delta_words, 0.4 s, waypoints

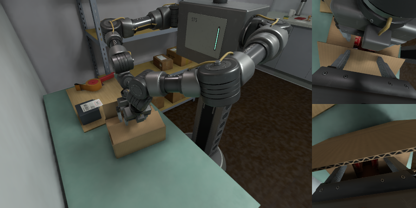R -128 580 623, 6 99 -13, 90 0 43, 110. L -105 548 574, -19 90 39, 91 1 42, 80. Base. Camera 695, -1 62 78, 100 2 0

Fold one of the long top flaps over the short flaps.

R down 3 tipaway 0 open 1 L right 6 down 28 near 14 tipnear 1
